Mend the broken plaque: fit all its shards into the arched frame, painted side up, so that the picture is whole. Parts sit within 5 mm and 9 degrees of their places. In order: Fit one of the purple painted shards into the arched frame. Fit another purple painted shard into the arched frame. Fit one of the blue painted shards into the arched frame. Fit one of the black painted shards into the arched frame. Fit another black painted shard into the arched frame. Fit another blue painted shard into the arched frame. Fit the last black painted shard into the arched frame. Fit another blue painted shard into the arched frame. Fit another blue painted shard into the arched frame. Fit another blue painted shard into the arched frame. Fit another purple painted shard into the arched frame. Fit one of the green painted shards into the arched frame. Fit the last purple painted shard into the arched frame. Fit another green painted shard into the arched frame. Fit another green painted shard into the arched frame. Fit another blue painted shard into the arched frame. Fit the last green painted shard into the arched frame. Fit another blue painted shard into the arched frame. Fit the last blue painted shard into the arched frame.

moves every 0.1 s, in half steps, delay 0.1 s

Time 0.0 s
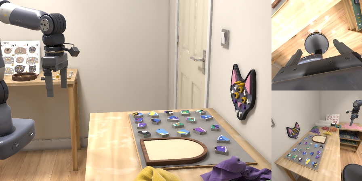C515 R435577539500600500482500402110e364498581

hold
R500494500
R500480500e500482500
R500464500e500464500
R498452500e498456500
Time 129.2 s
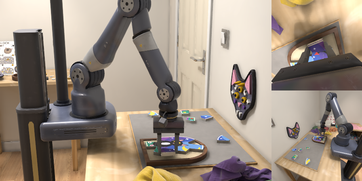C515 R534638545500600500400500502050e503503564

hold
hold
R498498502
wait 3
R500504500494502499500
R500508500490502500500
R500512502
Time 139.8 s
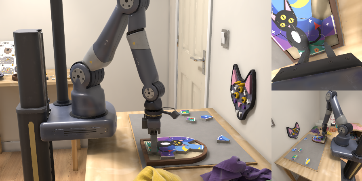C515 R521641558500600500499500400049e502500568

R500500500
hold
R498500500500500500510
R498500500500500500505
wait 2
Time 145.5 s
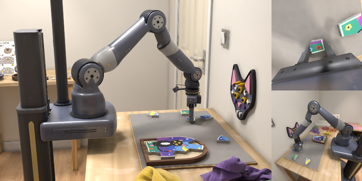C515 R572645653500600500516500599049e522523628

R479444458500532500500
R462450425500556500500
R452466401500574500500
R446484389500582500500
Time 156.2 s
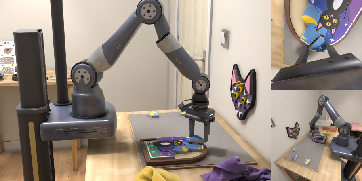C515 R567637572500600500433500575060e518510582

R502502500
R504508501
R502512500
R498512500
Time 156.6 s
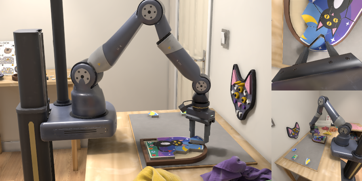C515 R568638572500600500433500574060e519511582

R492510497
R489506496
R490504496
R494504499
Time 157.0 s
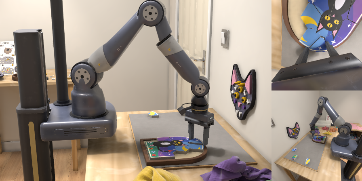C515 R567640572500600500433500574060e520512581

hold
R498500500
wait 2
R498500500500500500510
R498500500500500500506
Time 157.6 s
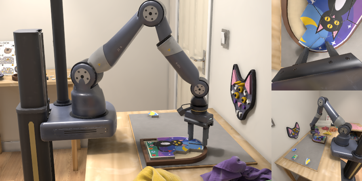C515 R566641571500600500433500574060e520512581

hold
hold
R499490508500496500500
R500476522500486500500
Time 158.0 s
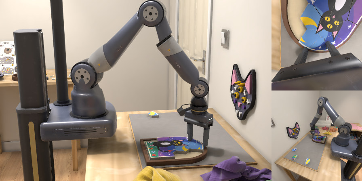C515 R566641572500600500433500574066e520512581

R500470549500468500500
R500476583500444500500
R502486610500428500504
R502494622500422500500
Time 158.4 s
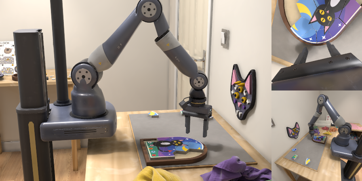C515 R567636585500600500414500550066e518509587

R501498624502420500500
R502500622502418500500
R502500620502420500500
R502498622502420500500
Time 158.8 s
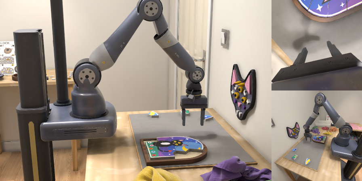C515 R567636612500600500400500492070e518508602

R502498622502420500500
R502498622502420498500
R502500622500420500500
R502498622500420500500
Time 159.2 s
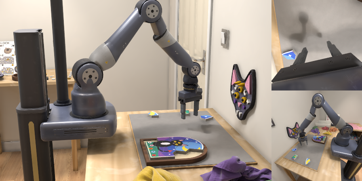C515 R567636639500600500422500437070e517511617

R502498622502420500500
R502498620502420500500
R503506614502424500500
R501514602502432500500
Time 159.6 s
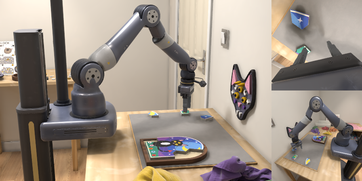C515 R568636666500600499472499404070e516517631

R501518577502448500500
R500522549502468498500
R500520524500482498500
R499510508
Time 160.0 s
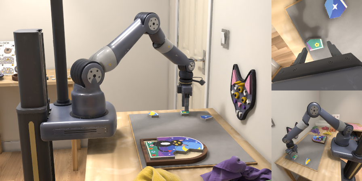C515 R568640680500600500506500400070e517526641

hold
hold
hold
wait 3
R500496498
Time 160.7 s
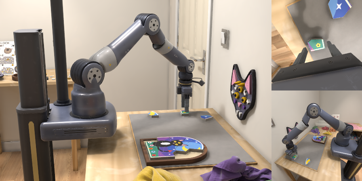C515 R568641681500600500507500400070e517527642

hold
hold
hold
R498506498
R498512498
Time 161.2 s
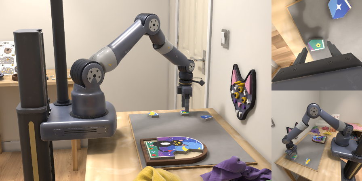C515 R568642681500600500507500400070e517527642

R498516498
R498514498
R498510498
R498504498
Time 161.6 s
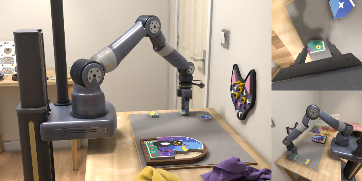C515 R568645681500600500507500400070e518529643

hold
R498500498
R498500498502500500483
hold
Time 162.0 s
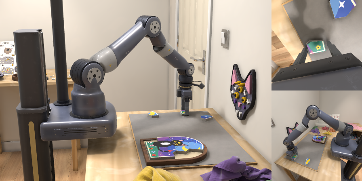C515 R568646681500600500507500400065e518529643

R500496498500500500500
hold
R498498500
R498498500500500500496
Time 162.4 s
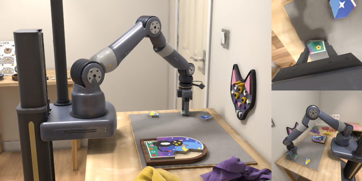C515 R568645681500600500507500400055e518530643

hold
hold
R499472496
R494448487500504500500
R476440453500520500500
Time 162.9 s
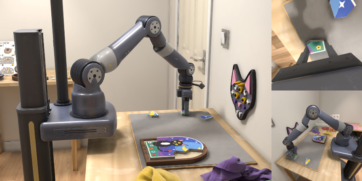C515 R568644681500600500507500400055e518528642

R457452420500536500500
R447468396500544500500
R442486387500548500500
R440496386500550500500
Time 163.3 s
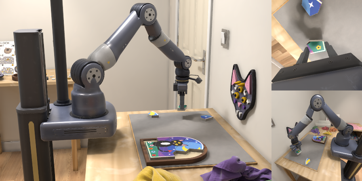C515 R561634666500600500484500401055e512514633

R439498384500550500500
R441498384500550502500
R441498384500550502500
R441498384498550500500
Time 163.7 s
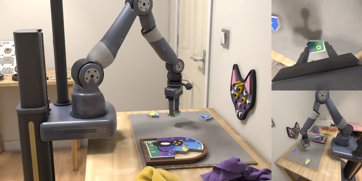C515 R548633641500600501449501414055e507503620

R440498386498548500500
R440500386500548500500
R442500387500550500500
R442498387498550502500
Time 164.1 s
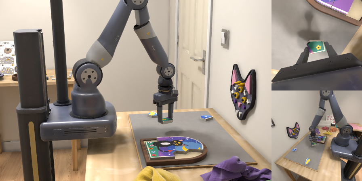C515 R534633613500600501418501443055e502496604

R444500389498548502500
R447504396498544500500
R455508409498538500500
R467514433500528502500
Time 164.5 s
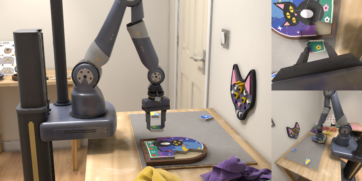C515 R524634593500600500404501471055e499494593

R479518458500518502500
R492512478
R497504493498502500500
R500500500
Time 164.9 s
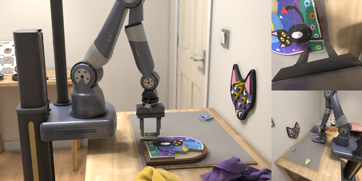C515 R519637582500600500401500486055e501495585

hold
hold
R500504500
R500508500
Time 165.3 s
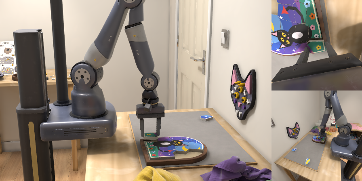C515 R519637582500600500401500486055e501495586

R500510500
R500512498
R503510496
R505508495
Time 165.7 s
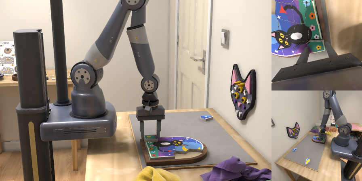C515 R519640582500600500401500486055e504497585

R505506495
R502506498
hold
R498500500
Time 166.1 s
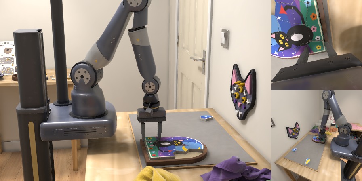C515 R520641581500600500401500486055e506499584

hold
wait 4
R500500502
hold
hold
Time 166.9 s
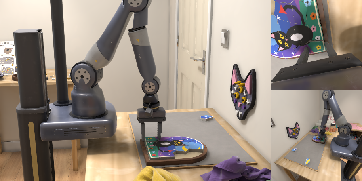C515 R520641582500600500401500486055e506499584

hold
R498500500500500500510
R498500500500500500506
hold
hold
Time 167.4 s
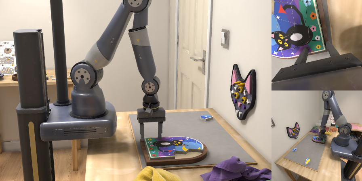C515 R520641582500600500401500486061e506499584

R504490503500494500500
R512476512500482500500
R528472529500458500500
R544478550500430500500
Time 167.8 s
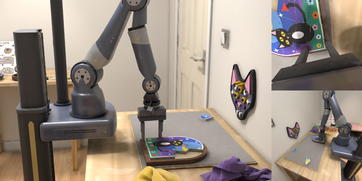C515 R521639583500600500402500480061e504497586

R556488562502412500506
R563494570502402500500
R565498570500400500500
R565500572500400500500
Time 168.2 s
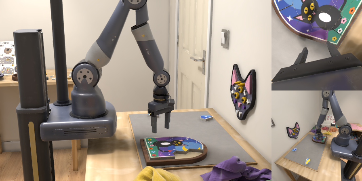C515 R532636595500600500431500428067e504497595

R563500572502400500500
R563500570502400500500
R564500568500400498500
R563500570500400498500
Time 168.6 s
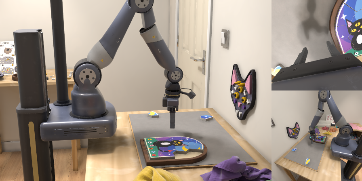C515 R546636611499600500499500400067e509501605

R565500572502400500500
R565498570502400500500
R564498568500400500500
R563498570500398500500
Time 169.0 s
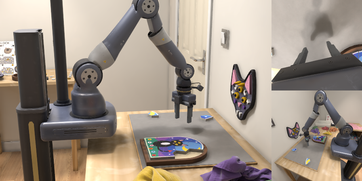C515 R560636627500600500567500426067e514507613

R563500570500400500500
R563500570502402498500
R563500572502400498500
R562498567500400500500
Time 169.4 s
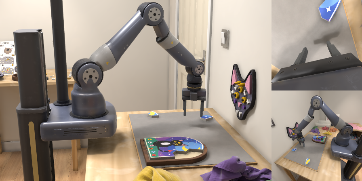C515 R574636643500600500600500492067e520516621

R562502567500402500500
R555512560502414498500
R543520548502430498500
R527524531500454498500
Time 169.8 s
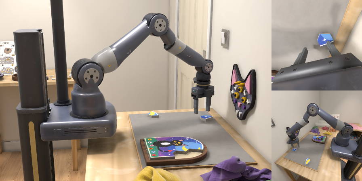C515 R587637657499600500581501559067e526528628

R514520515500476498500
R506510503
hold
hold
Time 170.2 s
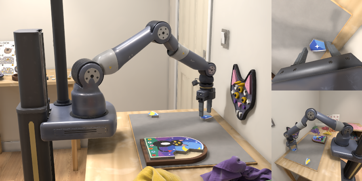C515 R591642662500600500565500576067e528535631

R498498498500500500500
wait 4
R498496498
hold
hold
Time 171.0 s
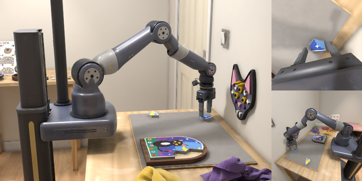C515 R591641662500600500565500576067e528535631

hold
R498504498
R498510498
R498514498
R500514500
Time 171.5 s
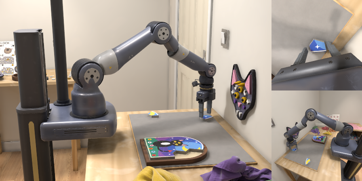C515 R591643661500600500565500576067e528535631

R498510500
R498506498
R498502498
hold
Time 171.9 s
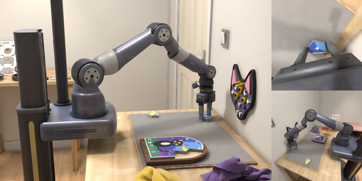C515 R591645661500600500565500576067e529537631

hold
R498498498500500500484
hold
hold
hold
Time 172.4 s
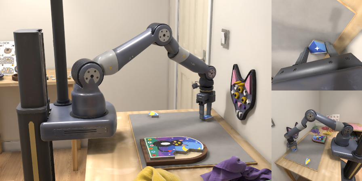C515 R591645662500600500565500576055e529537631

hold
R498498498502500500495
hold
hold
hold
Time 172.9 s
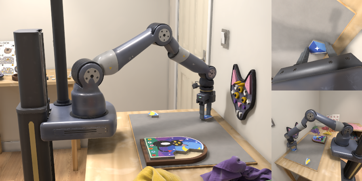C515 R591645661500600500565500576055e529537631

R496474497
R494452489500502500500
R481442456500506500500
R467448419500510500500
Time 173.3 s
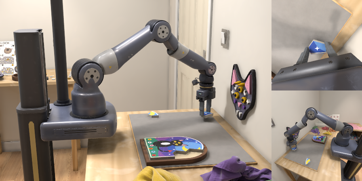C515 R590639660500600500566500575055e528533630

R457466395500514500500
R453484384500516500500
R451496380500516500500
R451498380498516500500
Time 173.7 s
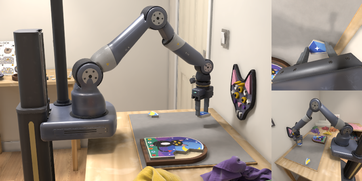C515 R581633637500600501574499568054e523518619

R451498382498516500500
R451498384500516502500
R449498382500516502500
R451498382498516500500
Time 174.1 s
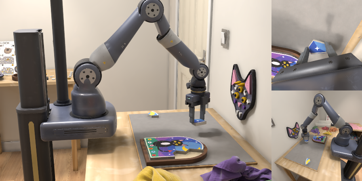C515 R571633612500600501581500558054e519510605

R451498382498516500500
R453498384500516500500
R453498384500516500500
R451498382498516500500
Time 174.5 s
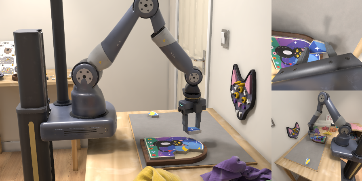C515 R561633586500600501588499548054e514505591

R451500382498516502500
R452500386500516502500
R457504395500516500500
R465508409498512500500
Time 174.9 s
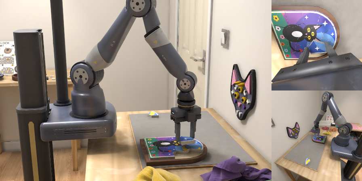C515 R551634561500600501593500537054e509503577

R475514435498508500500
R483516459498506500500
R491510480
hold
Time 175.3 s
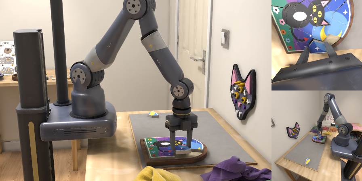C515 R546637548500600500595500531054e507505568

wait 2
R500500500
hold
R500502500
R498504500
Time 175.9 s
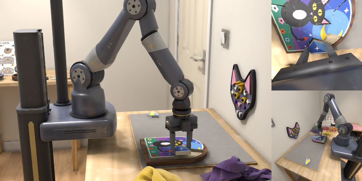C515 R546637548500600500595500531054e508505567

R498508502
R498512502
R498512502
R495510505
